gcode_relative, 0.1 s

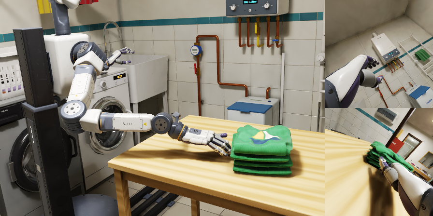R 208 -804 796, 33 -29 -90, 50 -76 42, 0, tips 55 104 74, 21 108 123, 4 100 125, -13 109 121, -32 99 105. L 533 209 1011, 90 -12 -41, -40 6 -91, 45, tips 15 -40 124, 21 -100 126, 4 -100 125, -13 -100 122, -28 -100 105. Base. Camera -602 -1578 1314, 58 76 -28, 78 -62 -7

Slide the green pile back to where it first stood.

T1 G91 G1 X1.6 Y-2.1 Z-0.8
